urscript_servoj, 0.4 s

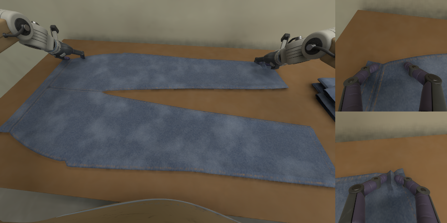R joints 94 30 -102 47 -38 -14 -154, 721 -395 813, 72 -13 -68, -18 -98 0, 15, tips 0 -17 144, 0 14 144. L joints 95 41 -99 42 -44 -5 -164, 673 526 816, 64 17 -75, 25 -97 -1, 55, tips 0 36 146, 0 -35 147. Torso joints 352. Base. Head 6 54. Camera 112 8 1210, 58 6 -82, 10 -100 0
servoj([1.6369, 0.5191, -1.7793, 0.8133, -0.6686, -0.2494, -2.6952]) # right
rq_move(225) # right
set_thumb([0.000, -0.017, 0.144]) # right
set_index([0.000, 0.014, 0.144]) # right
servoj([1.6613, 0.7174, -1.7290, 0.7244, -0.7729, -0.0918, -2.8680]) # left
rq_move(144) # left
set_thumb([0.000, 0.036, 0.146]) # left
set_index([0.000, -0.035, 0.147]) # left
set_torso([0.352])
set_base([0.000, 0.000, 0.0000])
set_head([0.0985, 0.9488])

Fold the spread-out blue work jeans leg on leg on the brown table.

servoj([1.6327, 0.5044, -1.7810, 0.7956, -0.6702, -0.2450, -2.6963]) # right
rq_move(207) # right
set_thumb([0.000, -0.019, 0.146]) # right
set_index([0.000, 0.019, 0.147]) # right
servoj([1.6607, 0.7140, -1.7296, 0.7185, -0.7728, -0.0893, -2.8687]) # left
set_thumb([0.000, 0.036, 0.145]) # left
set_base([0.000, 0.000, 0.0001])
